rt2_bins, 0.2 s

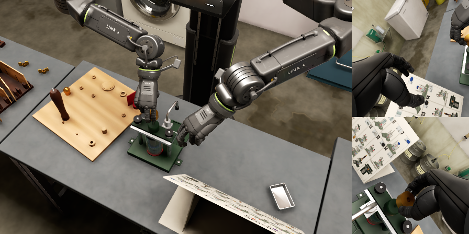R 487 39 232, 0 2 -100, 94 34 0, 26, tips 14 19 104, 20 58 105, 5 58 105, -8 35 47, -18 35 43. L 558 205 321, 0 0 -100, -76 64 0, 50, tips 12 -8 104, 20 -70 106, 5 -71 105, -8 -34 56, -18 -33 50. Base. Camera 964 340 985, -53 -25 -81, -45 89 2

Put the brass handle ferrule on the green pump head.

0 128 128 119 128 128 128 219 128 128 128 128 128 128 128 128 128 128 128 128 128 128 128 128 128 128 128 128 128 98 128 128 128 128 128 128 128 128 128 128 128 128 128 128 128 128 128 128
